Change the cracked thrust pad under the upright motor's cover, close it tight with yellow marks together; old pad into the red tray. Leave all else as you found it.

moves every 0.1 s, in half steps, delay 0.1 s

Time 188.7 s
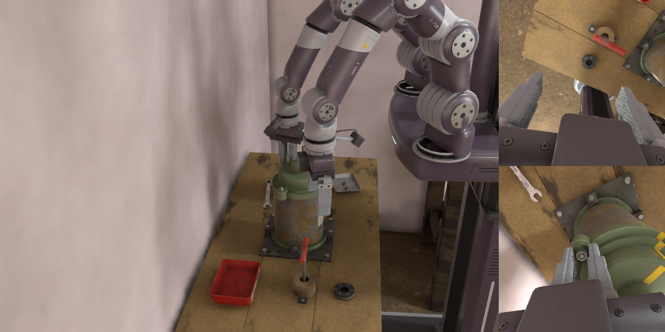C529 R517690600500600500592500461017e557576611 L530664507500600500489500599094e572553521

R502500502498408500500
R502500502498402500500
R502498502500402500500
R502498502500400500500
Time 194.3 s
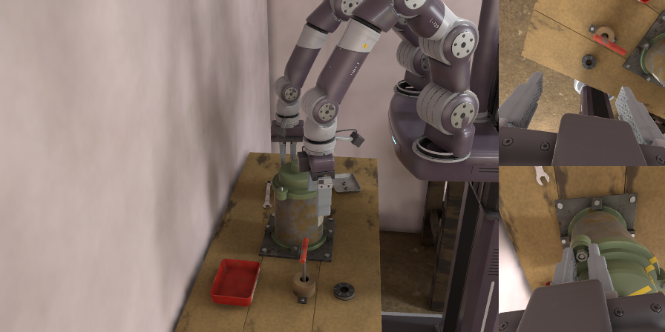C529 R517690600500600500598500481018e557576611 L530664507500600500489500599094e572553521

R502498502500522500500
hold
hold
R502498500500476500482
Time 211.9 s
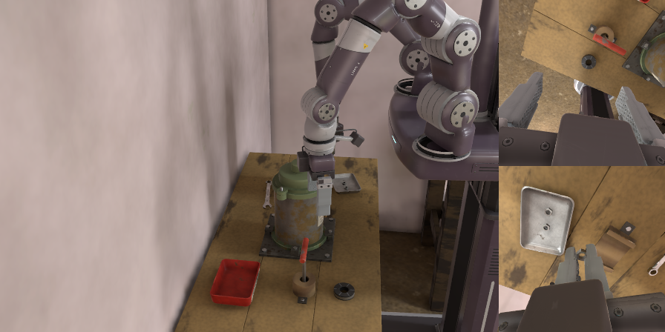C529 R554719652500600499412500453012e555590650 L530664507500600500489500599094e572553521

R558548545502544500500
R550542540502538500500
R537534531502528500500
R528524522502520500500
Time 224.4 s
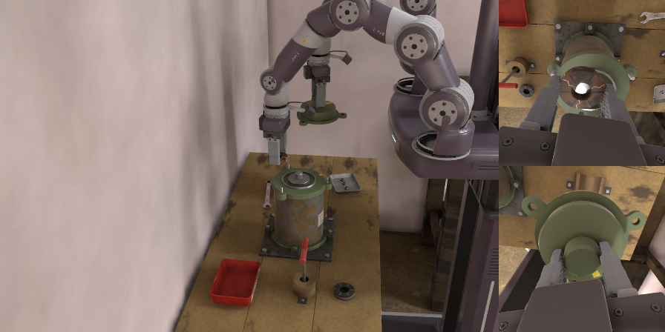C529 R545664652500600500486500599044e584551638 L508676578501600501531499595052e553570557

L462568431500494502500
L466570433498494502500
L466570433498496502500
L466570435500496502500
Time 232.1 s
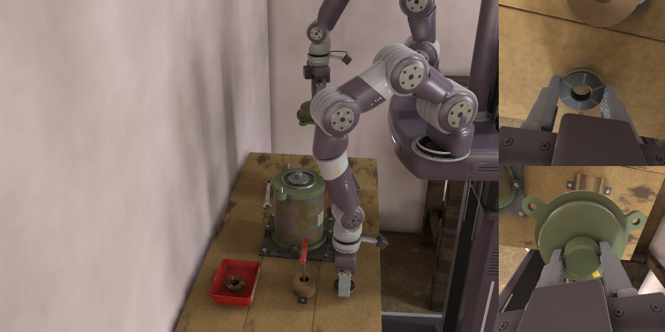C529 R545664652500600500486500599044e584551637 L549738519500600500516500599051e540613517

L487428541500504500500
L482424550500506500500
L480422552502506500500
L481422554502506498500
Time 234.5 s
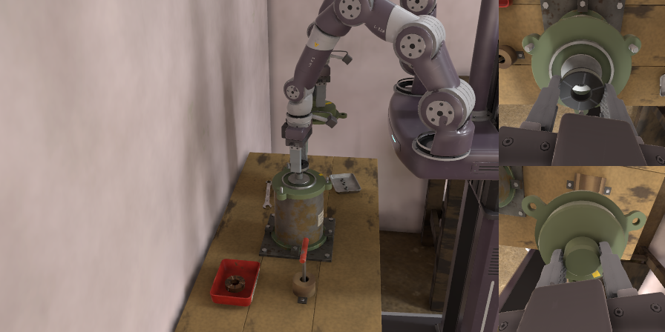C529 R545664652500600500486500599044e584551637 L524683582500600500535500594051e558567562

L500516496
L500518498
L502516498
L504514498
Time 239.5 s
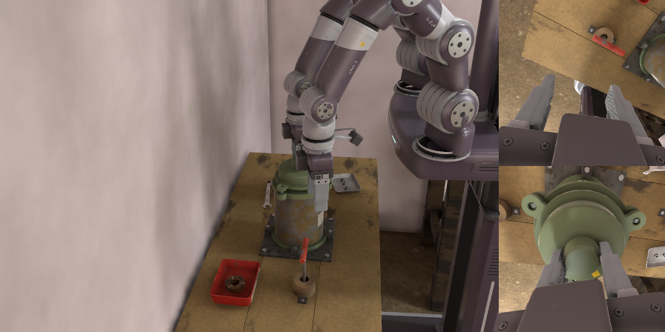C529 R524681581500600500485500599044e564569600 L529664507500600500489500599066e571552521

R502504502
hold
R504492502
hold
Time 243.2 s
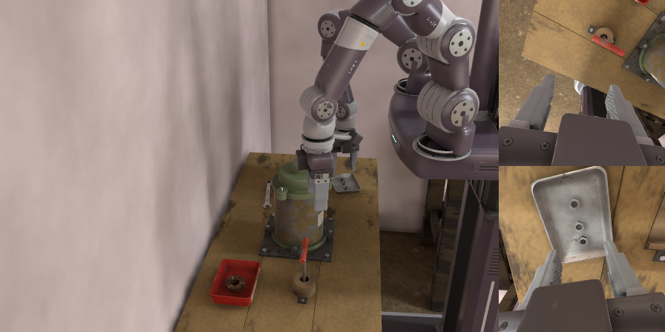C529 R569734663500600500400500492056e560607670 L529664507500600500489500599066e571552521

hold
R500520502500500500466 Le508510503
R500538502
R500534500500498500500
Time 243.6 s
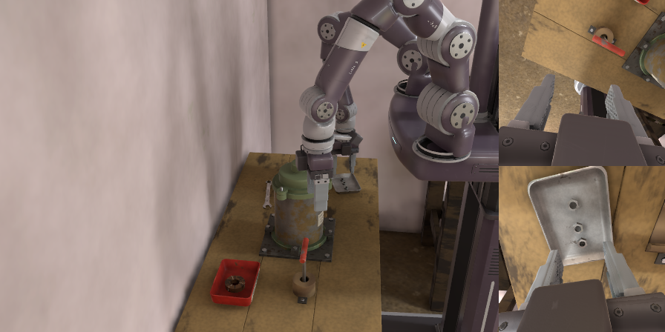C529 R569737663500600500400500492037e560609670 L529664507500600500489500599066e571553521

R500524502
R502520500
R502516498
R502508500
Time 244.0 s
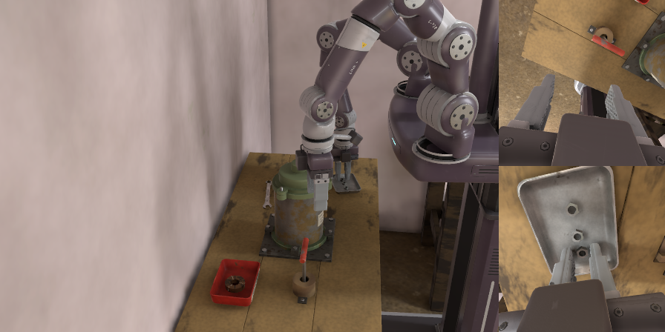C529 R568743663500600500400500491022e560616670 L529664507500600500489500599066e572553521

R502502500
hold
hold
R502498500500500500478
hold
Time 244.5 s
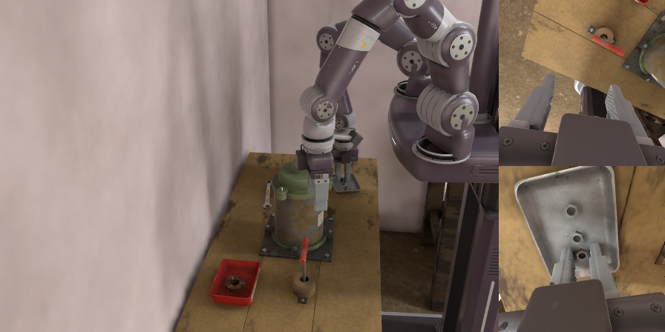C529 R568744663500600500400500491022e560617670 L529664507500600500489500599066e572553521

hold
hold
R500494498
R500474496500498502500
R495450492500494502500
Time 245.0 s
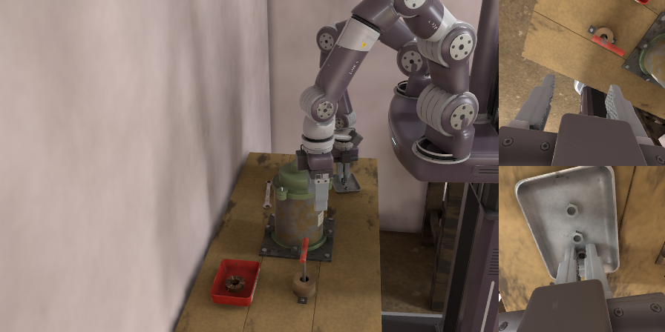C529 R568743663500600500400500491012e559617670 L529664507500600500489500599066e572553521

R482440475500478500500
R468438457500462498500
R459436445500454500500
R457436443498450500500
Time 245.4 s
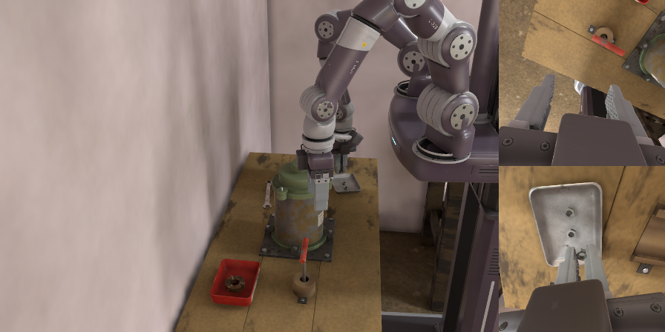C529 R564731658500600501403500476012e556605662 L529664507500600500489500599066e572553521

R457434443498450500500
R457434443498450500500
R455436444498454500500
R455436442498460498500
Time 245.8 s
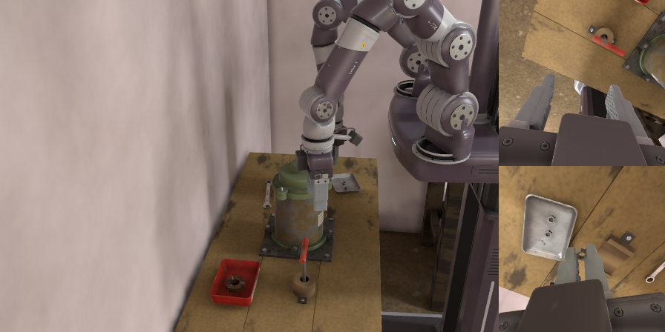C529 R554717645499600501419500442012e553589645 L529664507500600500489500599066e572553522

R455434444498474498500
R455434444500484500500e511442445 Le500502500
R455436444500482500500
R453436442500472500500
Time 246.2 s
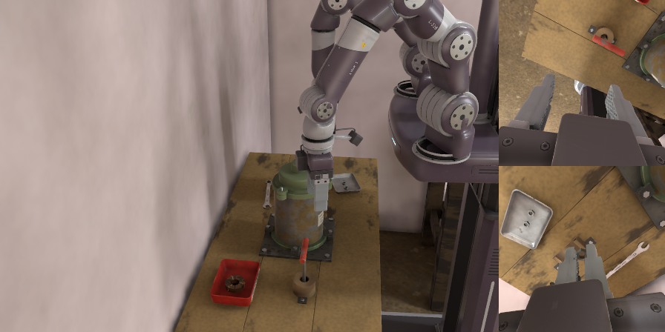C529 R544702633500600500433500426012e556576631 L529664507500600500489500599066e572553522

R451440440498460500500
R448446436498450500500
R446454430498446500500
R446464428500446500500
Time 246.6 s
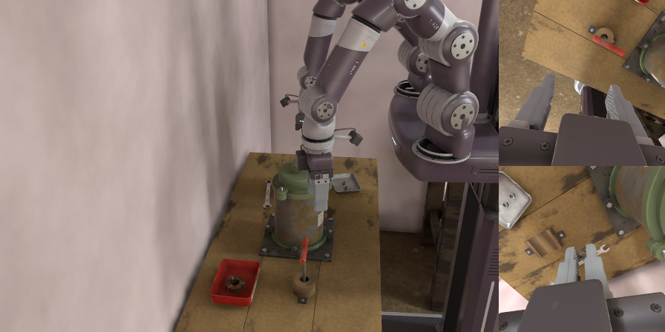C529 R533689619499600500456500410012e560568621 L529664507500600500489500599066e572553522

R448476434500452500500
R453486442498460500500
R462494455498468500500
R475498468498478500500
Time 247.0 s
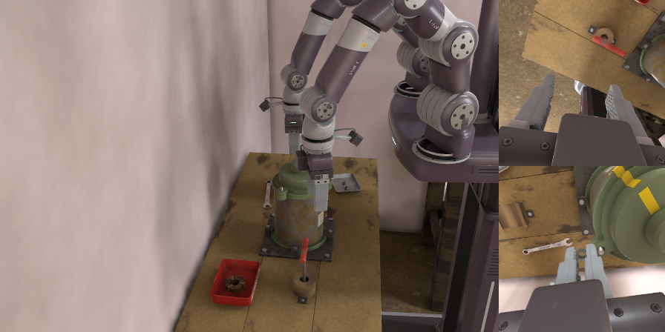C529 R521683605500600501491501400012e559568613 L529664507500600500489500599066e572553522

R488500483498488500500
hold
R502498502
hold
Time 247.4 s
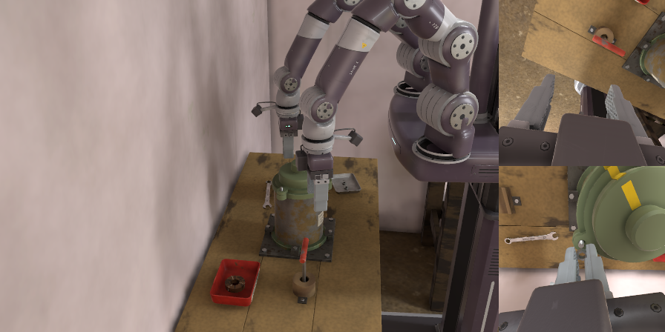C529 R518683600500600500502500400012e558570611 L529664507500600500489500599066e572553522

hold
hold
R500510502
R500522502
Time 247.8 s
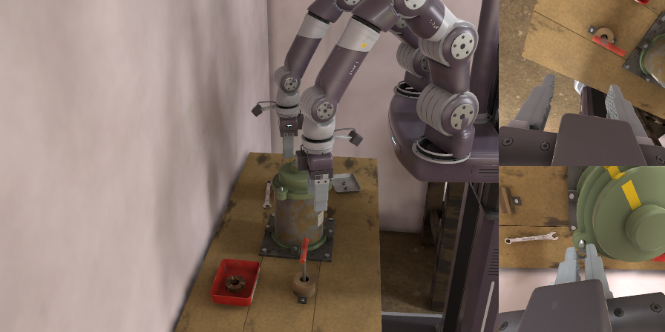C529 R517684600500600500502500400012e558570611 L529664507500600500489500599066e572553522

R500522502
R500516502
R502514502
R502512502
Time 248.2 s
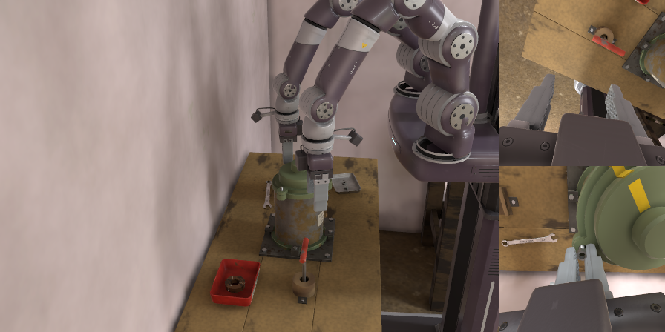C529 R517688600500600500502500400012e556573610 L529664507500600500489500599066e572553522

R502506502
hold
hold
R502500502500524500500
R502500502500550500500
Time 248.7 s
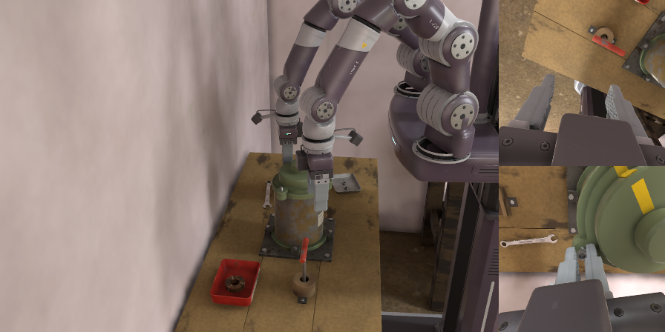C529 R517690600500600500502500400012e555574610 L529664507500600500489500599066e572553522

R502500502500576500500
R502500502502594500500
R502500500502604500500
R502500500500604502500
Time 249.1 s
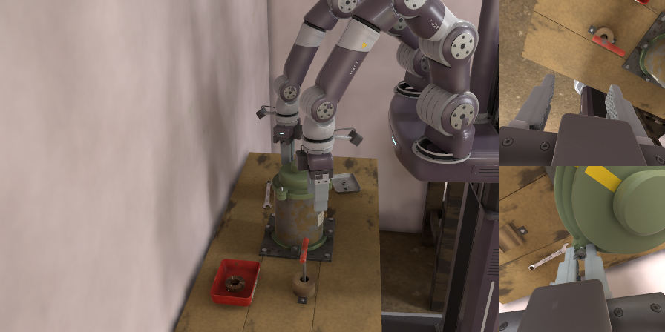C529 R517690600500600500450500413012e555575610 L529664507500600500489500599066e572553522

R502500500500604502500
R502500500500606500500
R502500500500604500500
R502500500500604500500
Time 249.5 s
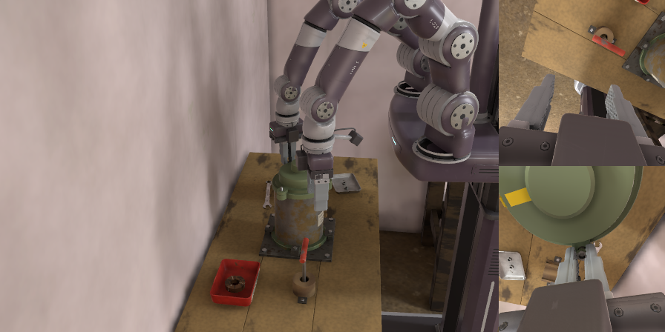C529 R517690601500600500403500476012e555575610 L529664507500600500489500599066e572553522

R500500500500606500500
R500500500500604500500
R500500500500604502500
R500500500500606502500
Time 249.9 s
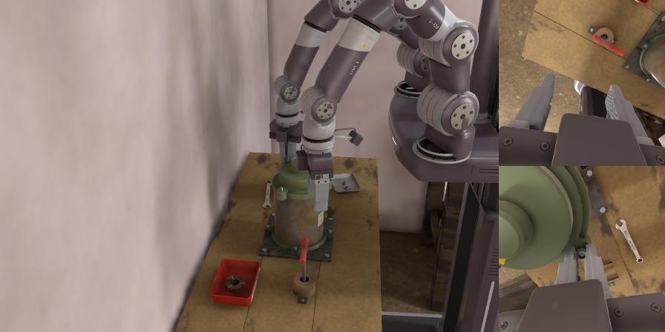C529 R517690601500600500415500553012e555575610 L529664507500600500489500599066e572553522

R500500500500606502500
R500500500500606502500
R498500500498604502500
R498500500498604502500
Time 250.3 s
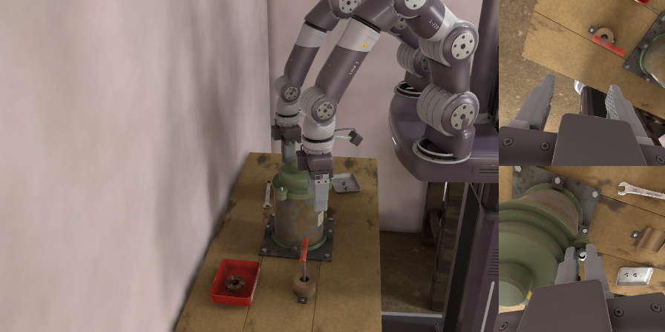C529 R518690600500600501480499598012e555575610 L529664507500600500489500599066e572553522

R498500500500604502500
R498500502500604502500
R498500502500604502500
R498500502500604502500
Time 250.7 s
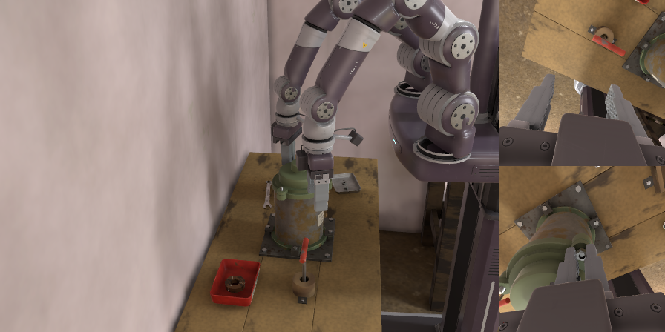C529 R517690600500600500556500583012e555575610 L529664507500600500489500599066e572553522

R500500502500606502500
R500500502500606502500
R500498502500604502500
R500498502500604502500
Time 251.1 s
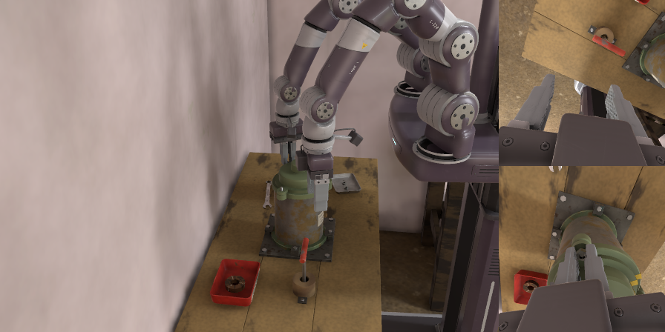C529 R517690600500600500599500517012e555575610 L529664507500600500489500599066e572553522

R500496502500604502500
R500496502500604502500
R500494502500606502500
R502494502500598500500
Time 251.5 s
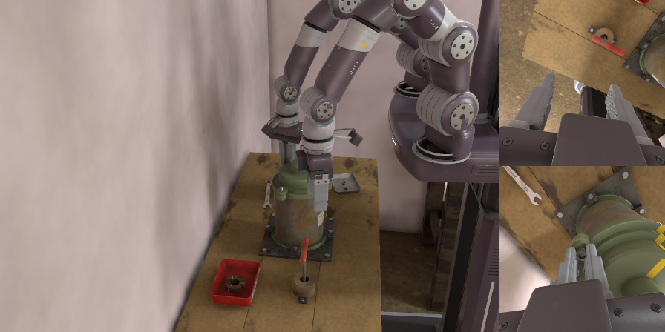C529 R517690600500600500581500441012e555575610 L529664507500600500489500599066e572553522

R502494502500560500500
hold
hold
hold
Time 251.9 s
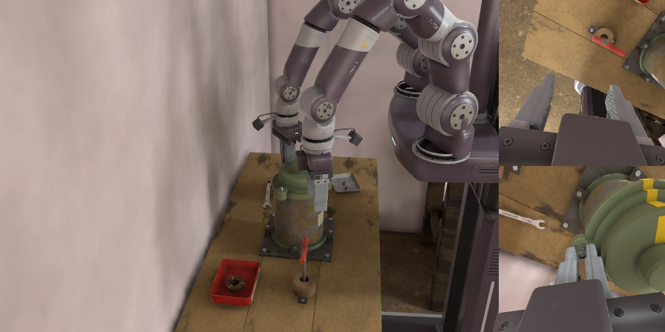C529 R517690600500600500545500411012e556575610 L529664507500600500489500599066e572553522

R502494502502476500510
R502494502500450500506
R504496502500424500500
R502500502500402500500
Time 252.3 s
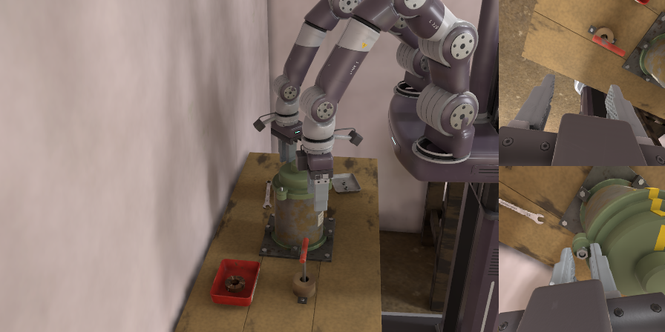C529 R517689600500600500561500421018e556575610 L529664507500600500489500599066e572553522

R502500502500392500500
R502500502500392500500
R502498502500390500500
R502498502500390500500
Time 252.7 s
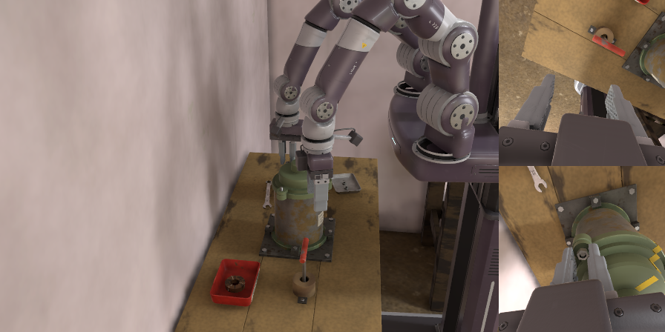C529 R517689600500600500599500487018e556575610 L529664507500600500489500599066e572553522

R504500502500390498500
R504500502500390498500e492498499 Le500502500
R502498500498392500500
R502500500498392500500
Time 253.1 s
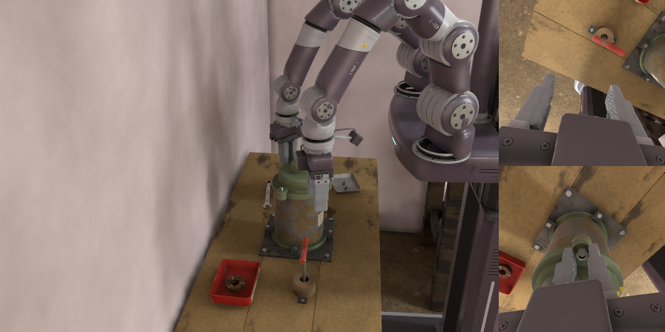C529 R517689600500600501576500565018e555574610 L529664507500600500489500599066e572553522

R502500502500392500500
R502498502500390500500
R502498502500390500500
R502498502500390500500
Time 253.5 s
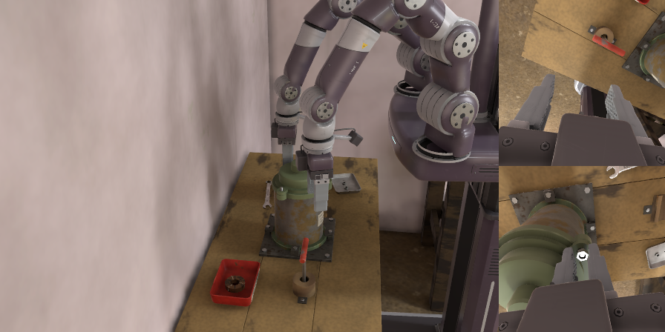C529 R517690600500600500502500600018e555574610 L529664507500600500489500599066e572553522

R502498502500390500500
R502498502500392500500
R502500500500392500500
R502500500500390500500
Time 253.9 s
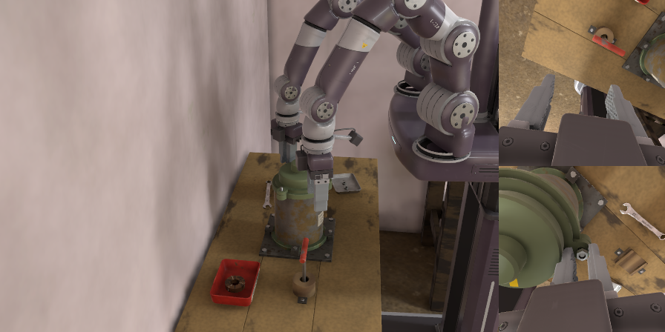C529 R517690600500600500427500569018e555574610 L529664507500600500489500599066e572553522

R504498502500390500500
R504498502500392500500
R502500502500390500500
R502500502500390500500
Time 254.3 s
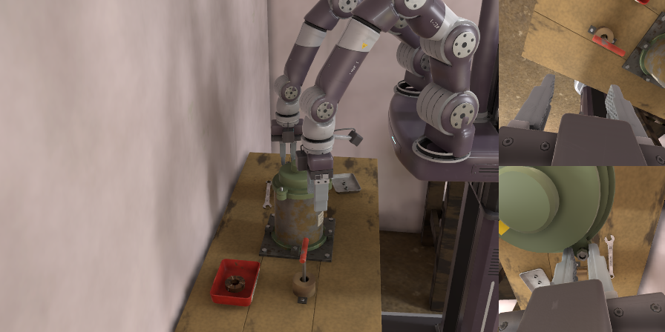C529 R517690600500600500400500492018e555574610 L529664507500600500489500599066e572553522

R502498502500390500500
R502498502500398500500
R502498502500438500500
R502498502500478500500
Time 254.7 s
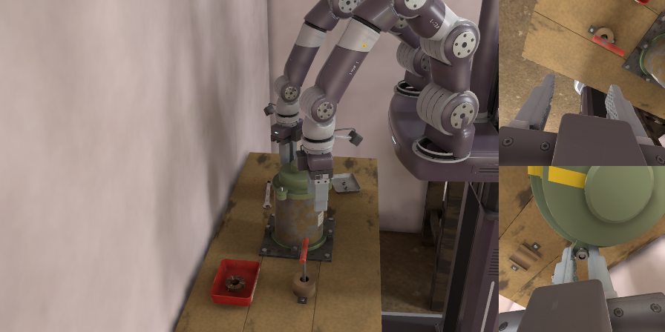C529 R517690600500600500438500422018e555575610 L529664507500600500489500599066e572553522

hold
hold
R502498500500524500482
R502498500500550500500
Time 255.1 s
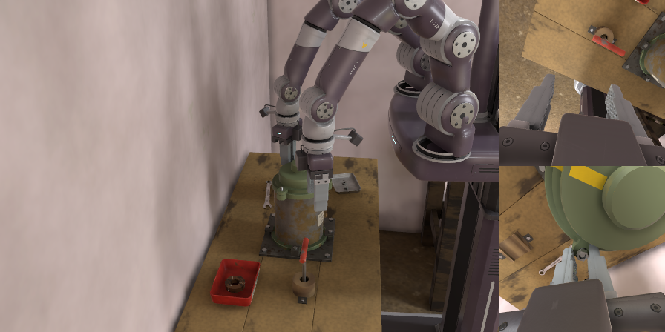C529 R517690600500600500446500416018e555575610 L529664507500600500489500599066e572553522

R502500502500576502500
R502500502500592502500
R502500502500600500500
R502500502500600500500
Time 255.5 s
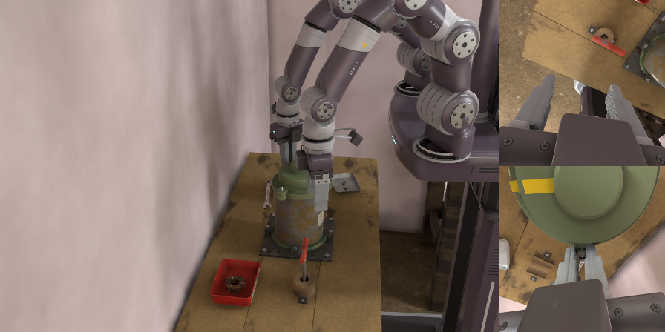C529 R517690600499600500410500456012e555575610 L529664507500600500489500599066e572553522

R502500502500600500500
R504500502500602500500
R504500502500602500500
R504500502500602500500
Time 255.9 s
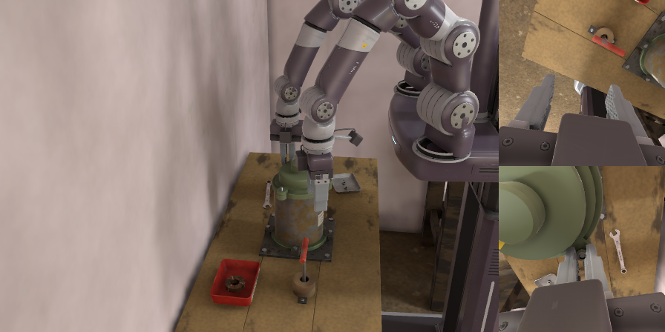C529 R517690600500600500405500530012e555575610 L529664507500600500489500599066e572553522

R504500502500602500500
R504500502500602500500
R504500502500600500500
R504500502500600500500
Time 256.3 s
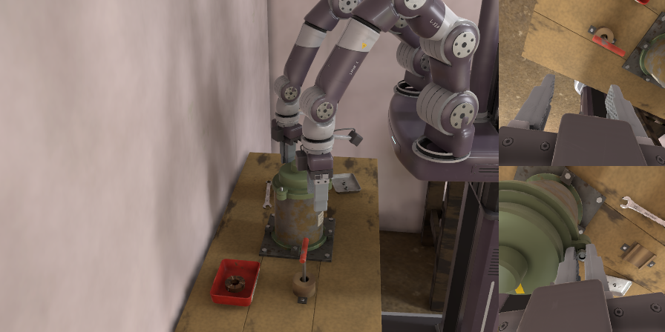C529 R517690600500600500454500589012e555575610 L529664507500600500489500599066e572553522

R504500500500602500500
R504500500500600500500
R504500500500600500500
R504500500500600500500
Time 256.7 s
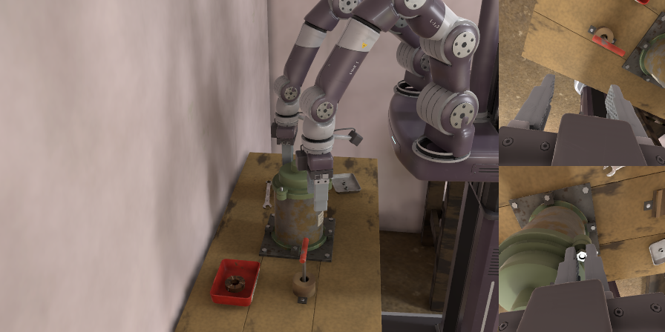C529 R517690600500600500529500596012e556575610 L529664507500600500489500599066e572553522

R504500500500602500500
R504500500500600500500
R504500500500600500500
R504500500500600500500
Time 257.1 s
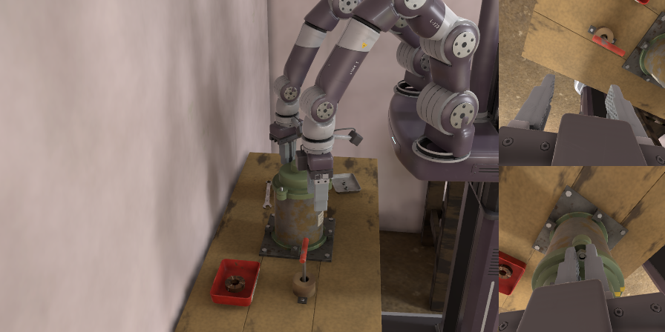C529 R517690600500600500587500548012e556575610 L529664507500600500489500599066e572553522

R504500500500602502500
R504500500500602502500
R504500500500600500500
R504500500498600500500
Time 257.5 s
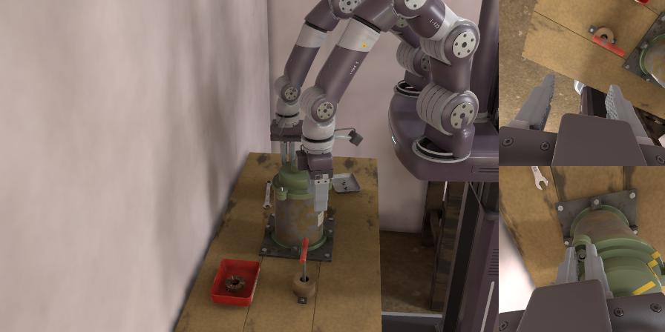C529 R517690600500600500596501474012e556575610 L529664507500600500489500599066e572553522

R504500500500602500500
R504500500500594500500
R504500500500558500500
hold
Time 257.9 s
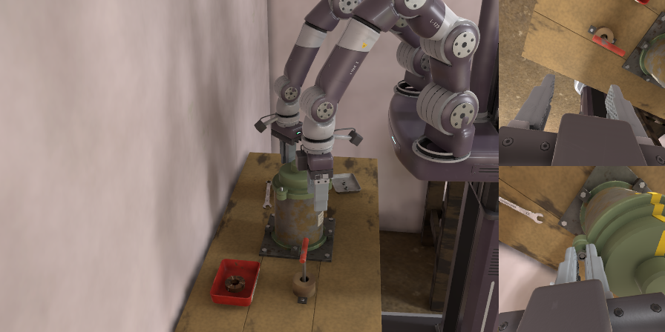C529 R517690600500600500552500415012e556575610 L529664507500600500489500599066e572553522

R502498500500502500500
hold
R502498500500496500510
R502498500500476500506
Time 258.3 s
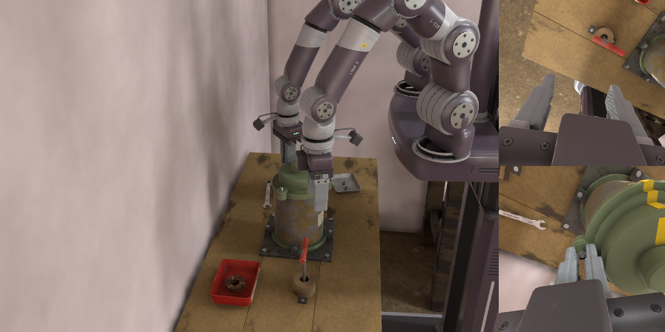C529 R517690600500600500545500411012e556575610 L529664507500600500489500599066e572553522

R502498500500452500500
R502500502498424500500
R502500502498402500500
R502498502500394500500
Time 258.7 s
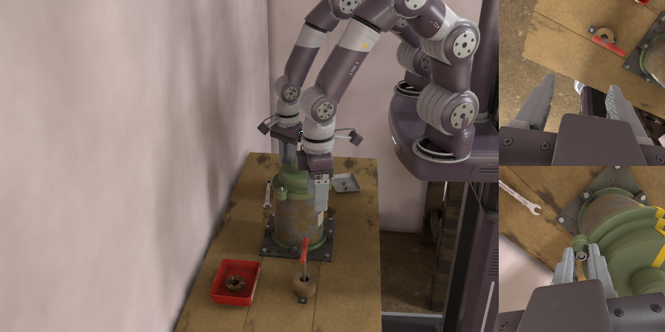C529 R517690600500600500580500440018e556575610 L529664507500600500489500599066e572553522

R502498502500392500500
R502498502500390500500
R502498500500390500500
R502498500500390500500
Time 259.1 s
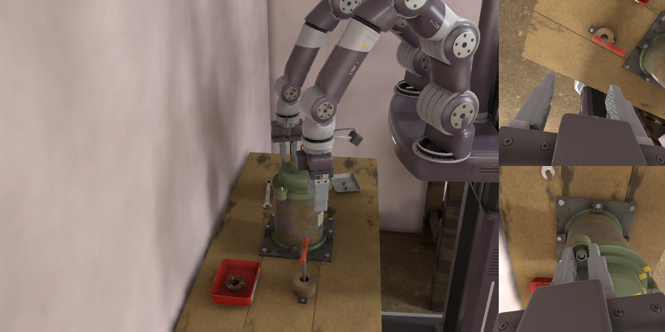C529 R517690600500600500598500518018e556575610 L529664507500600500489500599066e572553522

R502498502500390500500
R502498502500390500500
R502498502500392498500
R502498502500392498500
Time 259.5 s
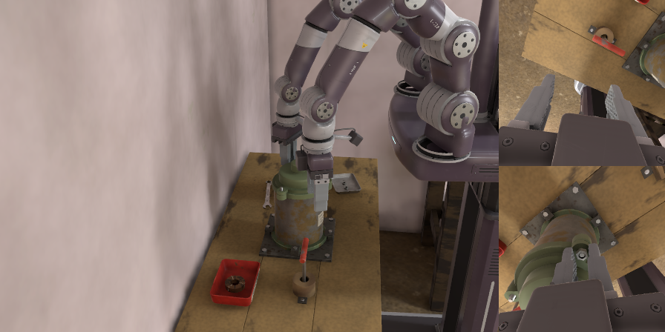C529 R518690600499600500552500586018e556575610 L529664507500600500489500599066e572553522

R502500502498392500500
R502500502498390500500
R502498502500390500500
R502498502500390500500
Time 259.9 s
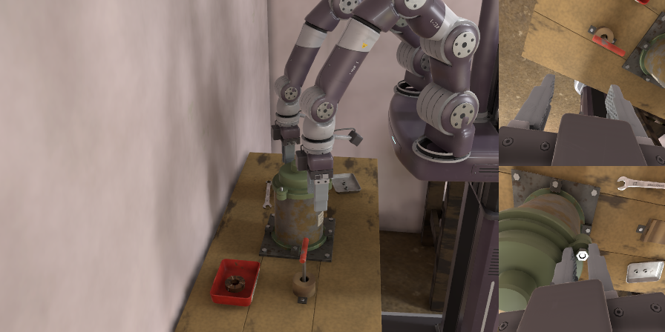C529 R517690600500600500472500596018e556575611 L529664507500600500489500599066e572553522

R502498500500390500500
R502498500500392500500
R502498502500390500500
R502500502500392500500
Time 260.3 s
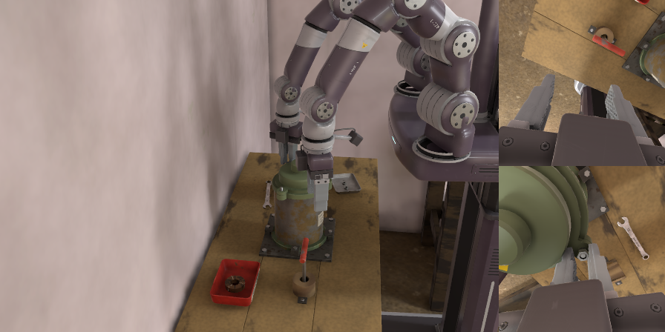C529 R517690600500600500409500543018e556575610 L529664507500600500489500599066e572553522

R502500502500392500500
R502498502500390500500
R502498502498390500500
R502498500498392500500
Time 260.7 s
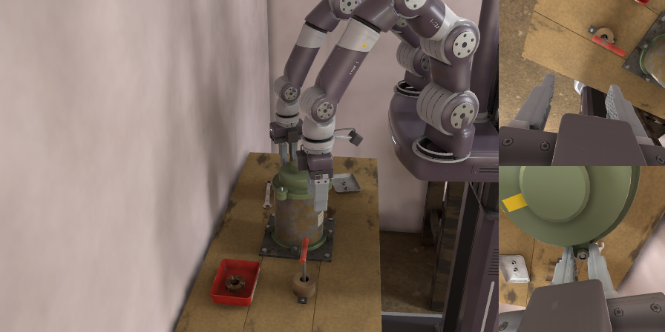C529 R517690600500600500408500461018e556575610 L529664507500600500489500599066e572553522

R502498502500400500500
R502498502500436500500
hold
hold
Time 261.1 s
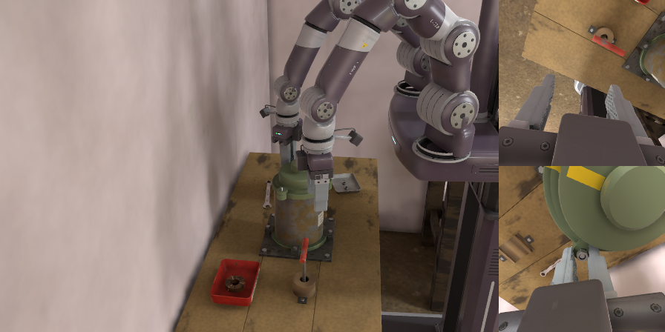C529 R517690600500600500445500416018e556575610 L529664507500600500489500599066e572553522

R502498502500500502500
hold
hold
R502500500500524500482
